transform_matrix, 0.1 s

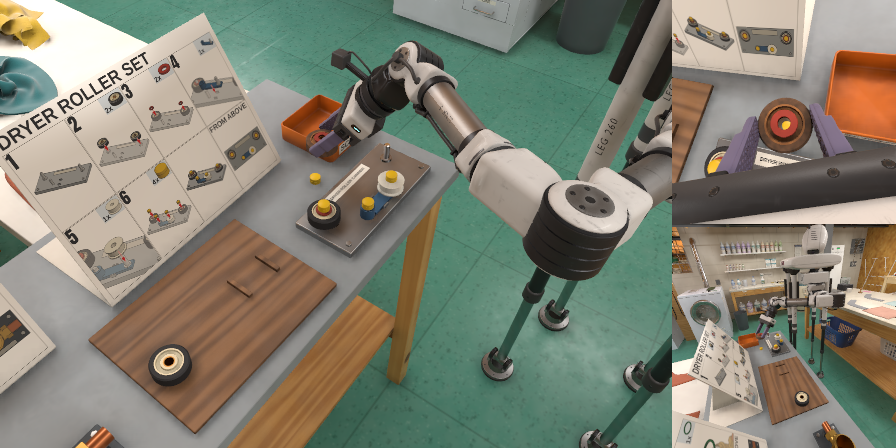R 557 -483 106, 36 -56 -75, -84 -54 1, 56. Base. Camera 1085 114 763, -46 -49 -74, -73 68 1
matrix: 0.412 -0.839 0.356 0.557 -0.623 -0.545 -0.562 -0.483 0.665 0.010 -0.747 0.106; gripper: 0.056
base: 0.000 0.000 0.000

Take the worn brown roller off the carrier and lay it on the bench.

matrix: 0.444 -0.810 0.384 0.603 -0.601 -0.587 -0.543 -0.500 0.665 0.010 -0.747 0.091; gripper: 0.040
